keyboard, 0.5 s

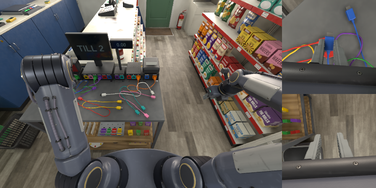R 382 495 367, 0 94 34, 100 0 1, 31. L -444 540 415, -23 94 -25, -73 0 69, 17. Base. Head 0 52. Camera 1505, 0 79 62, 100 0 0

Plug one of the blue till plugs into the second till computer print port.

L> d59 r1 w44 e42 x17
